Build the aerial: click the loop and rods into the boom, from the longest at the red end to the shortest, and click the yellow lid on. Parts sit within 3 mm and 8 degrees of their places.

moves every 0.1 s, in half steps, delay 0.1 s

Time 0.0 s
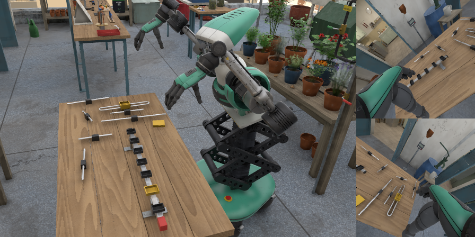C530 R469609606500600500404500473096t515488623i521606624m504606625r487607622l472604602e499596690 L511621489500600500596500528096t515512623i521394624m504394625r487393622l472396602e595630483

hold
R502500499
R503502495497498497500
R506508486493494491500
R512514476490492486500
R518518468484488482500e492510500
R526520459478486475500e491516505
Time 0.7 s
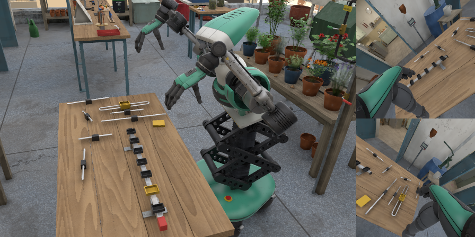C530 R471612602508600495406506468096t515488623i521606624m504606625r487607622l472604602e498598690 L511621489500600500596500528096t515512623i521394624m504394625r487393622l472396602e595630483

R532518452473484470500e487518497
R538516444469484463500e482524497
R545506440463484456500e483526499
R549496438459486449500e481532499
R549482438453488443500e479538500
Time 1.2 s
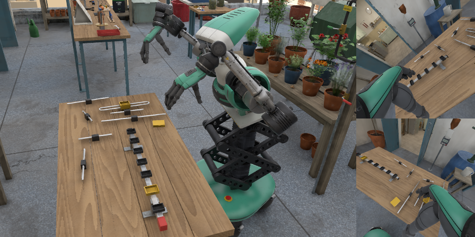C530 R482615587542586471417524450096t515488623i521606624m504606625r487607622l472604602e493605689 L511621489500600500596500528096t515512623i521394624m504394625r487393622l472396602e595630483

R545466440449492435500e480542502
R537448446445496430500e480546502
R518430453443502422500e479550500
R492416465443508414500e482552503
R460410476445514405500e485554504
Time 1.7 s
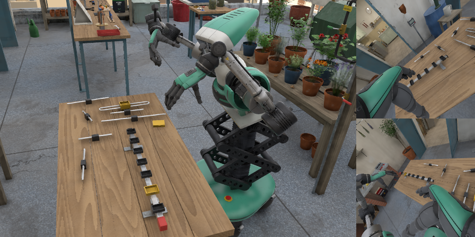C530 R493599571580523445441541431096t515488623i521606624m504606625r487607622l472604602e488617689 L511621489500600500596500528096t515512623i521394624m504394625r487393622l472396602e595630483

R422412489445522401500e487556504
R384428501450528394500e490560507
R356456513456530388500e491562505
R345488516466528385500e495554504
R355522509476522384500e496542499
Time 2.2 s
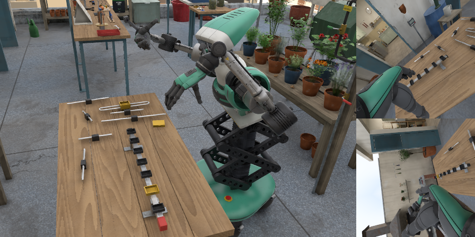C530 R464578570540430441468550420096t515488623i521606624m504606625r487607622l472604602e485631690 L511621489500600500596500528096t515512623i521394624m504394625r487393622l472396602e595630483

R381550496486514383500e496530495
R411576479492504384500e495520489
R440590465497498387500
R463610456504496387500
R481620455507496390500e493498481
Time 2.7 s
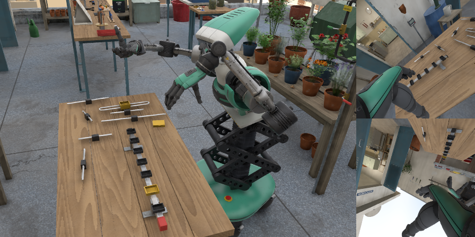C530 R434596566451431447520551416096t515488623i521606624m504606625r487607622l472604602e484635686 L511621489500600500596500528096t515512623i521394624m504394625r487393622l472396602e595630483

R502630456512496393500e492498479
R523628456516498394500
R534592451518504395500
R526514445514514401500e488444429
R513436449504526410500e495420414
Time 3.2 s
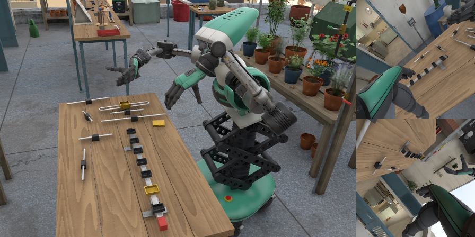C530 R436628553417509445556518419096t515488623i521606624m504606625r488607622l472604602e481630675 L511621489500600500596500528096t515512623i521394624m504394625r487393622l472396602e595630483

R508408462497532416500e504422418
R512434482502532416500e512434430
R511480503511528420500 L501498502
R512524520520522430500
R514554529526512439500
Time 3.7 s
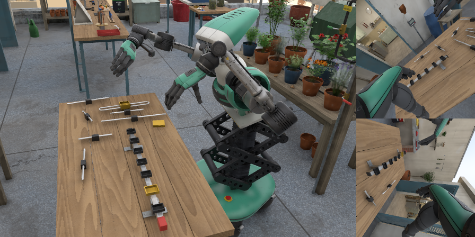C530 R439618548437572469532487406096t515488623i521606624m504606625r488607622l472604602e483616658 L511621489500600500596500528096t515512623i521394624m504394625r487393622l472396602e595630483

R518560534528504444500
R522554535526500451500
R526544534523498456500e500502485
R525534530520496461500e503498489
R522524527518494468500
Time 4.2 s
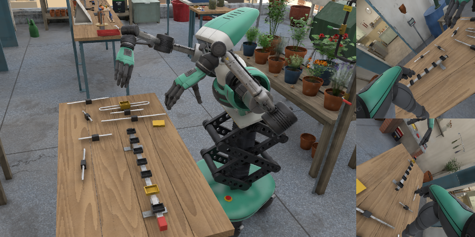C530 R447633558478597490525496403096t515488623i521606624m504606625r488607622l472604602e482617653 L511621489500600500596500528096t515512623i521394624m504394625r487393622l472396602e595630483

R521518523513494473500
R517514518509494479500
R512508513506496486500
R508502508506498490500
R504500505
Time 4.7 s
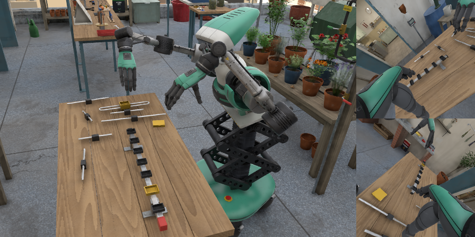C530 R452637563499600499530500405096t515488623i521606624m504606625r488607622l472604602e482619651 L511621489500600500596500528096t515512623i521394624m504394625r487393622l472396602e595630483

hold
hold
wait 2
Ri501500500r500489501l500498501
Ri502500500m501500500r500458494l502476507
Ri502500500m502500500r502437467l506446496
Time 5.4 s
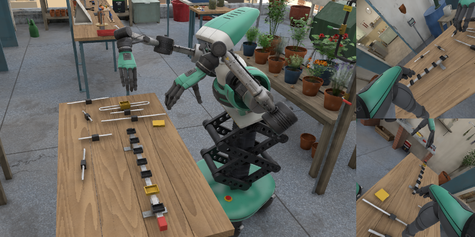C530 R452637564500600500530500405096t515488623i522606624m504606625r488600622l472602603e482619651 L511621489500600500596500528096t515512623i521394624m504394625r487393622l472396602e595630483

Rr503449447l507439468
Rr502476456l504462454
Rr501496479l502488463
Rl500500483
Ri501498501r500501495l501500494
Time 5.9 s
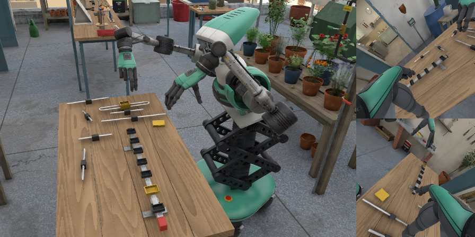C530 R452637564500600500530500405096t515488623i523606624m506606625r490539570l478539563e482619651 L511621489500600500596500528096t515512623i521394624m504394625r487393622l472396602e595630483

R502508499t500506501i501491501m500494500
R502520499t500511501i500486501m500488500
R500544500t500511501i500488500m500488500
R498568501t500512500i500490500m500488500e489532520
R500588500t500513500i500489500m500488500e491540525
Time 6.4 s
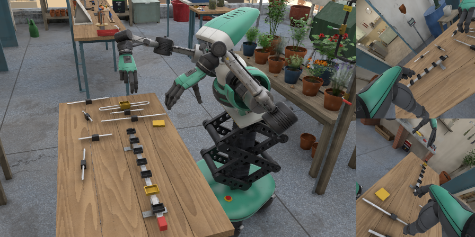C530 R453644563500600500530500405079t515499624i524591625m506595625r490540566l479539559e481624654 L511621489500600500596500528096t515512623i521394624m504394625r487393622l472396602e595630483

R500598500t500513500i500488500m500488500e490546524
R502586501t500513500i500489500m500488500e492540517
R501572502t500511500i500495500m500488500e496536514
R500544500498498501500t500508500i500495500m500495500e498520507
R500526500t500502500i500496500m500495500
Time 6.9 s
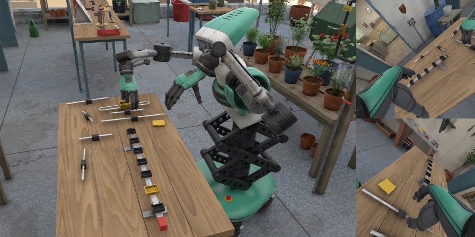C530 R453666564500600500530500405044t515518624i524577626m506576625r490540566l479539559e479633658 L511621489500600500596500528096t515512623i521394624m504394625r487393622l472396602e595630483

R500508500t500498500i500499500m501500500
Rt501511498i499493499m500492498r500500499l500501499
Rt500502500i500499500m500499500r500499500l500501500
Rt500509499i500494499m500495499r500500499
Rt499496501i501502500m500503501r500500501l500500501
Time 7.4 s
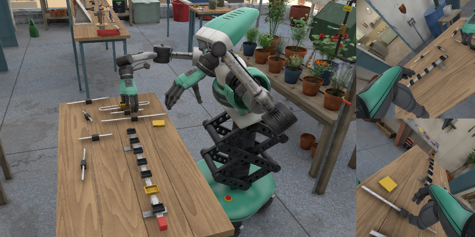C530 R453668564500600500531500405032t515524624i523571625m506571625r490540566l479539559e479634658 L511621489500600500596500528096t515512623i521394624m504394625r487393622l472396602e595630483

Ri500502500
hold
Rm500501500
hold
R502506501
R503516503t500502500
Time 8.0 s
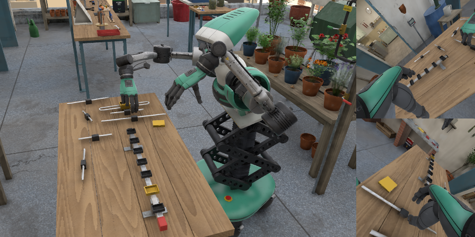C530 R453669564500600500531500405037t515521625i523572625m506573625r490540567l479539560e479634658 L511621489500600500596500528096t515512623i521394624m504394625r487393622l472396602e595630483

R502528508500502500500t500506500i500496500m500495500
R501536510
R500540508t500505500i500496500m500495500
R500538506t500505500i500496500m500495500
R501528504t500505500i500496500m500495500
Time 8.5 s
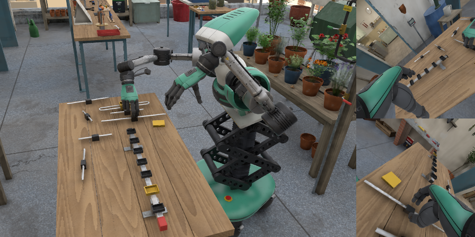C530 R453678565500600500530500405025t515528625i523568625m506567625r490540567l479539560e479639661 L511621489500600500596500528096t515512623i521394624m504394625r487393622l472396602e595630483

R502518501t500505500i500496500m500495500
R500508500t500504500i500496500m500495500
R500502500502502499500t500505500i500496500m500495500
Rt500500499i500495500m501500500
Rt500502499i500499500m500499499
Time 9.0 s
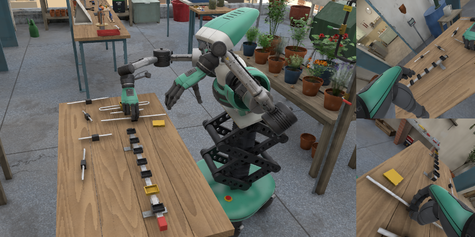C530 R453681566500600500529500404015t515532625i524562626m506562626r490540567l479539560e479640661 L511621489500600500596500528096t515512623i521394624m504394625r487393622l472396602e595630483

Rt501510497i500497499m500495498r500500498l500500499
R500492500t502519494i499494497m499491496r500500497l500500497
R499478498t502523492i498491497m499489496l501500497
R497454490498504501500r500500497e499472490
R492434477498512501500i499490497r500500497l501501498
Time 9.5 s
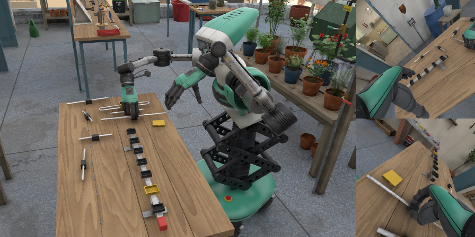C530 R453676565500600500528500404013t515534624i523562625m506561625r490540563l479539557e479638661 L511621489500600500596500528096t515512623i521394624m504394625r487393622l472396602e595630483

R487428468501522502500m500489495l501501498
R485436461501530502500r500500497l500500498
R484442457500534500500r500500497l500500498
R481444455498536501500
R482448457498532501500r500501497l500501498
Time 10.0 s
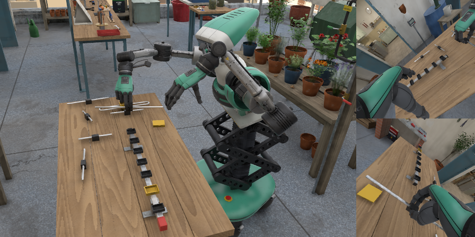C530 R448659554500600500501500400013t515534624i524562625m507561625r490540559l479540554e480627651 L511621489500600500596500528096t515512623i521394624m504394625r487393622l472396602e595630483

R485456463500524500500
R490470472501514502500
R493482483r500501499l500501498
hold
R500496500
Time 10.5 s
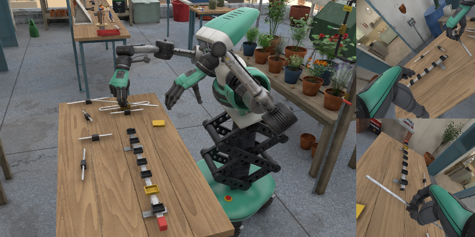C530 R445652548499600500489500401013t515534624i524562625m507561625r490541557l478542551e483623643 L511621489500600500596500528096t515512623i521394624m504394625r487393622l472396602e595630483

R500498500r499501499
Re502492501
hold
hold
hold
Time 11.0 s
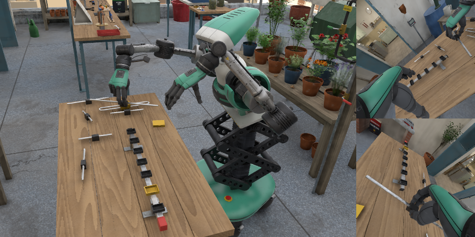C530 R445652548499600500489500401013t515534624i524562625m507561625r490542556l478542551e483622643 L511621489500600500596500528096t515512623i521394624m504394625r487393622l472396602e595630483

B501503503
B505510510
B510521519
B514532528
B518541537
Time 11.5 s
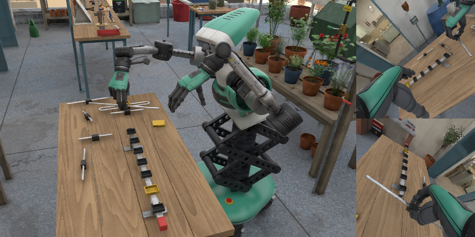C530 R447652532499600499494499400013t515534624i524562625m507561625r490542556l478542551e480622629 L516621477500600500594500533096t515512623i521394624m504394625r487393622l472396602e601630474

B521548544
B523554549
B524558553
B525560555
B525560555
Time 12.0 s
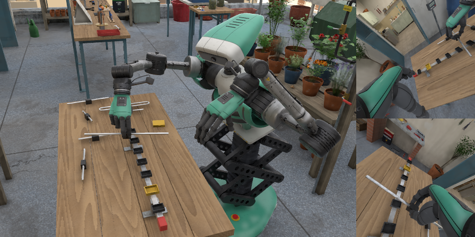C530 R463652473499600500513500401013t515534624i524562625m507561625r490542556l478542551e477622575 L541621432500600500587500550096t515512623i521394624m504394625r487393622l472396602e624630446

B524559553
B523555550
Rt503520493r500501500 B521549545
B518542539
B514533531
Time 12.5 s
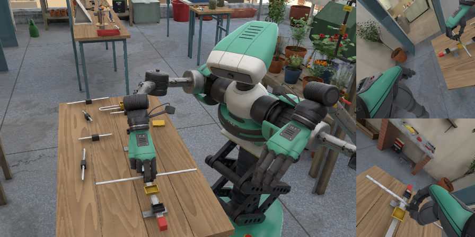C530 R489652421499600500531500405013t516534624i524562625m507561625r490543556l478542551e484622524 L573622394500600500576500565096t515512623i521394624m504394625r487393622l472396602e652630424

B511523522
B506513512
hold
hold
hold
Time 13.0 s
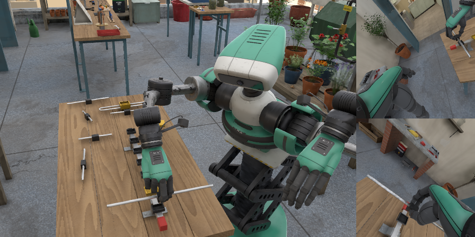C530 R496652410499600500535500406013t516534624i524562625m507561625r490543556l478542551e487622513 L581621387500600500573500568096t515512623i521394624m504394625r487393622l472396602e659630419

hold
hold
hold
hold
hold
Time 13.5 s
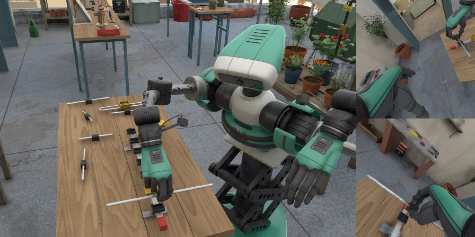C530 R496652410499600500535500406013t516534624i524562625m507561625r490543556l478542551e487622513 L581621387500600500573500568096t515512623i521394624m504394625r487393622l472396602e659630419

hold
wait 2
R497502503
R495508505
R492514508500498500500
R491520511
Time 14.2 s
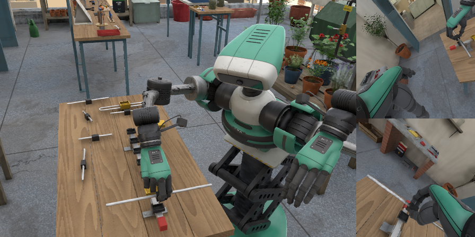C530 R495654411499600500535500406013t516534624i524562625m507561625r490543556l478542551e486623514 L581621387500600500573500568096t515512623i521394624m504394625r487393622l472396602e659630419

R490524509501498498500
R490528509
R492528508
R495526505
R499524502
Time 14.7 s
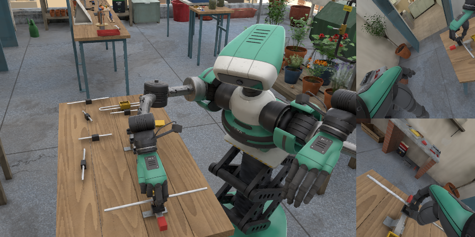C530 R493661413500600500536500407013t516534624i524562625m507561625r490543556l478542551e483627516 L581621387500600500573500568096t515512623i521394624m504394625r487393622l472396602e659630419

R500520500
R500516500
R501514502
R501510502
R500508500
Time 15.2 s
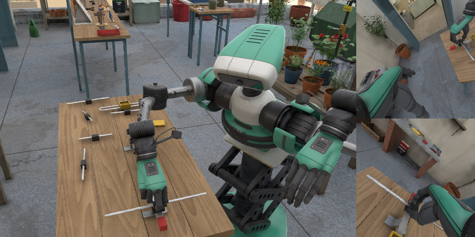C530 R493665413500600500536500407013t516534624i524562625m507561625r490543556l478542551e482629517 L581621387500600500573500568096t515512623i521394624m504394625r487393622l472396602e659630419

hold
hold
hold
R500508500t503534484i497483493m498483492r500500501l500500501
R500510500t507550468i495473487m498474485
R500516500t508553462i495471485m498472483
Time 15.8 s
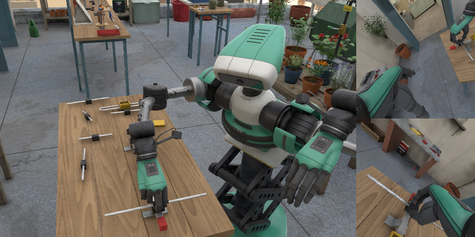C530 R493666413500600500536500407011t515534624i524561625m505560625r490543557l478542551e482630517 L581621388500600500573500568096t515512623i521394624m504394625r487393622l472396602e659630419

R498522501t509553462i495471485r500500499
R498528501
R498534499e498508501
R498538499t509552461i496471485l501500499e498508501
hold
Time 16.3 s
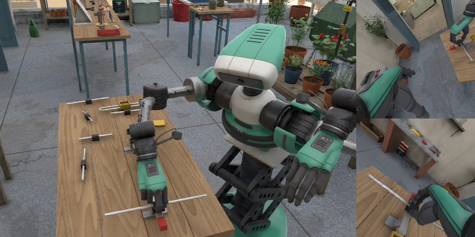C530 R493666413500600499536498407011t516535624i523561625m506560625r490543556l478542551e482630517 L581621388500600500573500568096t515512623i521394624m504394625r487393622l472396602e659630419

R498528499
R498516499
R499504498
R500496500
R500494500
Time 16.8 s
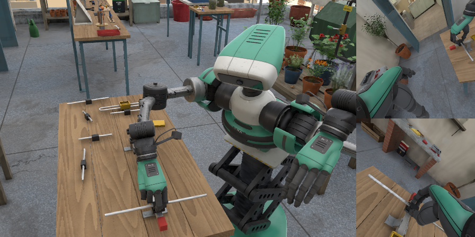C530 R493666413501600500536500407011t516535624i523561625m506560625r490543556l478542551e482629517 L581621387500600500573500568096t515512623i521394624m504394625r487393622l472396602e659630419

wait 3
R500498500t506544474i497478490m498478488
Rt501517495i499492498m499492497
R500500500t500499500i499500500m499500500
Ri499501500m499501500
Rt500499499i499502500m500502500
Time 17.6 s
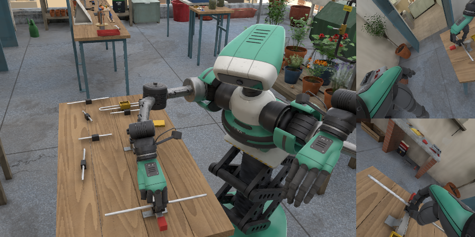C530 R493666413500600500536500407015t516532624i523563625m506562625r490543556l478542551e482629517 L581621387500600500573500568096t515512623i521394624m504394625r487393622l472396602e659630419

R498498501t500499499i500502499m501502499
R499486502t500495500i500506500m500505500r500499501l500499501
R500468506t499489500i500510500m500509500r500497503
R492450531t499492500i501508500m500507500r500498506l500499504
R481440559t499497500i501503500m500503500r500499504l500499503e471472554
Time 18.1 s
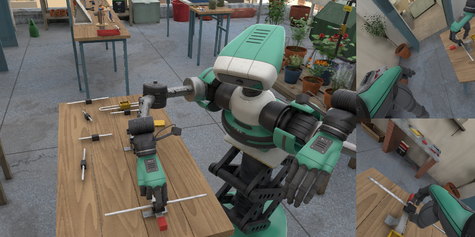C530 R492659416500600500536500407033t515523624i523572625m506570625r490540559l478541552e481627519 L581621387500600500573500568096t515512623i521394624m504394625r487393622l472396602e659630419

R470458592t500495500i500505500m500505500r500500503l501499506e455482585
R461482615t500490500i500510500m500510500r500500502e449500608
R458502624t500487500i500512500m500512500r500500502l501499504e453516621
R458508626i500507500m500509500r500500502l500500502e465516620
R458512626r500500502e477518619
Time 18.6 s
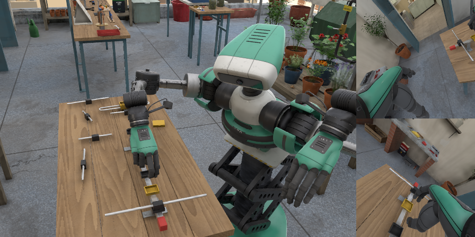C530 R483655445500600500536500407057t515511624i524584625m506582625r490540563l479539559e470627548 L581621387500600500573500568096t515512623i521394624m504394625r487393622l472396602e659630419

R458510626r500500502l500500501e489520624
R460512625r500500502e500518618
R458512626e511520620
R458512626e521518612
R458512626
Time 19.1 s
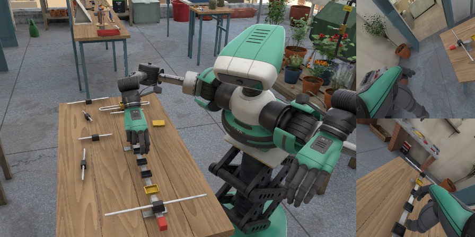C530 R472658479500600500536500407059t515509624i524584625m506584625r490540566l479539560e471632580 L581621387500600500573500568096t515512623i521394624m504394625r487393622l472396602e659630419

R459510628
R459514628
R458512626500500500500
R458512626
R459510628
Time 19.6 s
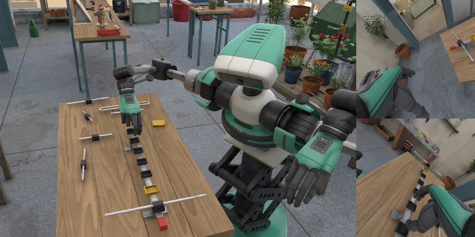C530 R462660513500600499536499407059t515509624i524584625m506584625r490540566l479539560e485635606 L581621387500600500573500568096t515512623i521394624m504394625r487393622l472396602e659629420

R459510628e555508562
R459512628e551510550
R456514626e549510542
R458510626e545508535
R459512628
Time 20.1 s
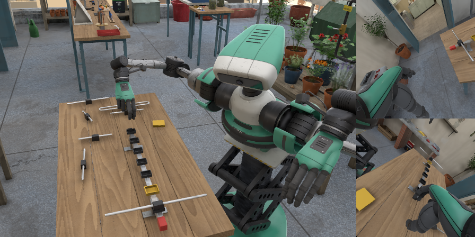C530 R451663547500600499536499407059t515509624i524584625m506584625r490540566l479539560e499637620 L581621388500600500573500568096t515512623i521394624m504394625r487393622l472396602e659630420

R459512628
R459512628
R458512626
R461512621
R466510603
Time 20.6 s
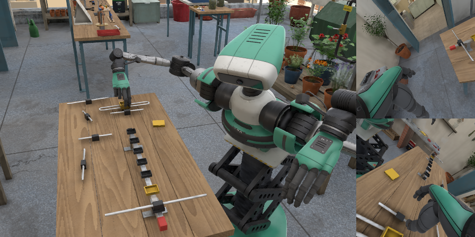C530 R441666581500600498536498407059t515509624i524584625m506584625r490540566l479539560e505637623 L581621388500600500573500568096t515512623i521394624m504394625r487393622l472396602e659630420

R475508580
R483504552
R491502527
R495500512
hold
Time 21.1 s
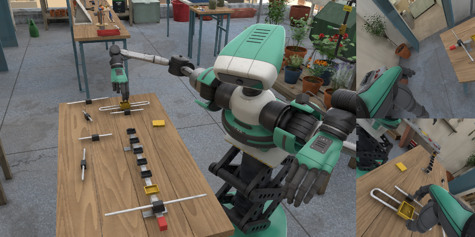C530 R437667593500600499536499407059t515509624i524584625m506584625r490540566l479539560e503637623 L581621388500600500573500568096t515512623i521394624m504394625r487393622l472396602e659630420

R500500500
hold
hold
R502502499t500504500i500497500m500497500
R502506499502500501500t500506500i500495500m500495500
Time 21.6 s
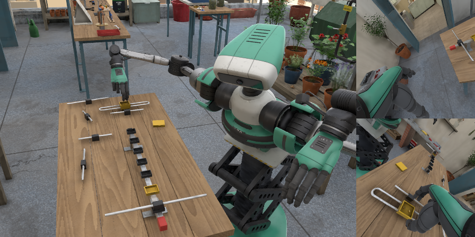C530 R437667593500600499536499407058t515510624i524583625m506583625r490540566l479539560e503637623 L581621388500600500573500568096t515512623i521394624m504394625r487393622l472396602e659630420

R501510498i500495500
R501516498t500505500i500498500m500498500
R501524498t500501500i500499500m500499500e505508503
R502532499t500506500i500497500m500497500r500500499l500500499e505510503
R500534500t500499500i500499500m500499500r500500501l501500500
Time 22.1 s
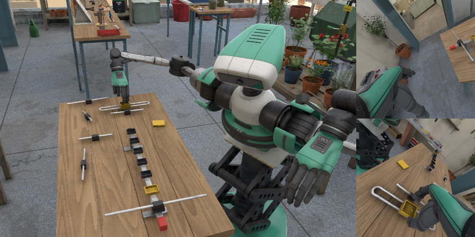C530 R437673593500600500536500407047t515517624i524578625m506579625r490540566l479539559e505638623 L581621388500600500573500568096t515512623i521394624m504394625r487393622l472396602e659630419

R500534500t500501500i500498500m500498500r500500501
R500524500t500503500i500496500m500495500r500500501
R502516501
Ri500496500m500495500
R500502500t500503500i500496500m500495500
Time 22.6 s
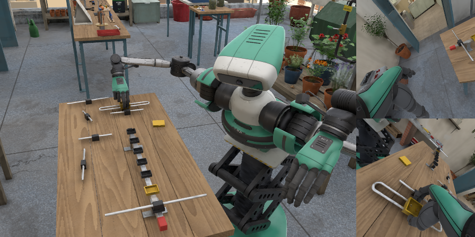C530 R437679593500600500536500407038t515520624i524573625m506573625r490540566l479539560e505638624 L581621388500600500573500568096t515512623i521394624m504394625r487393622l472396602e659630419

Rt500499500i500496500m500501500
Rt500501500i500501500m500499500
Rt500509499i500498500m500496499r500500498l500500499
Rt501518497i499494499m500491498r500500497l500500497
R500498500t502522495i499490498m499490497
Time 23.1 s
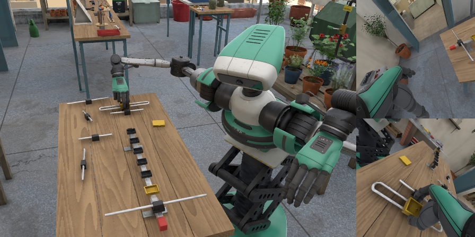C530 R437679593500600500536500407036t515521624i524572625m507572625r490540565l479539558e505638624 L581621388500600500573500568096t515512623i521394624m504394625r487393622l472396602e659630419

R500486500r500500497
R501468496t501521494i499488497m499488496r500500497l501500498
R507442479l501501498
R515424456r500500497l500501498
R525432425r500500497l500500498
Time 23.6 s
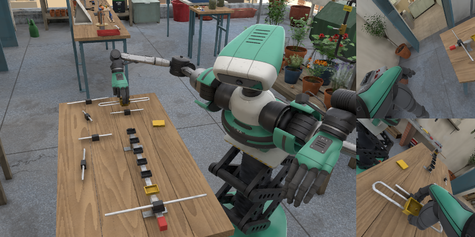C530 R439668588499600500536501407035t515522624i523571625m506571625r490540561l479540555e505637623 L581621388500600500573500568096t515512623i521394624m504394625r487393622l472396602e659630419

R532452398
R536472384i499489498r500501497l500500498
R538486377
R540492377499502498500
R538492377r499501499l500501499
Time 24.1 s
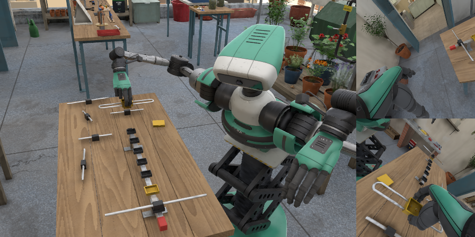C530 R448661558500600502536502407035t515522624i523571625m506571625r490541557l479540552e501636621 L581621388500600500573500568096t515512623i521394624m504394625r487393622l472396602e659630419

R538492377498502501500
R538492375
R540492375r500502499l500501499
R540492375498502499500
R538492375
